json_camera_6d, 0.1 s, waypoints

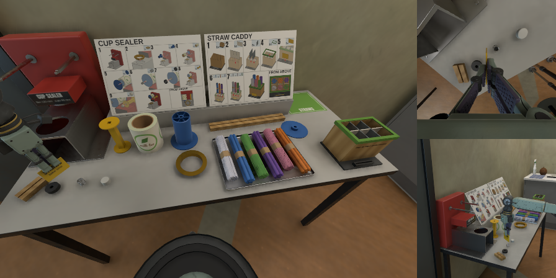R -494 75 514, -2 69 72, 88 35 -31, 2. Base. Camera 551, 0 -70 -72
{"arm": {"position": [-0.494, 0.075, 0.514], "rotation": [0.470, -0.628, 0.621, 0.882, 0.352, -0.312], "gripper": 0.002}, "base": [0.000, 0.000, 0.000]}

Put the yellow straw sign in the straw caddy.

{"arm": {"position": [-0.408, 0.064, 0.525], "rotation": [0.544, -0.596, 0.591, 0.839, 0.406, -0.363], "gripper": 0.000}, "base": [0.000, 0.001, 0.000]}
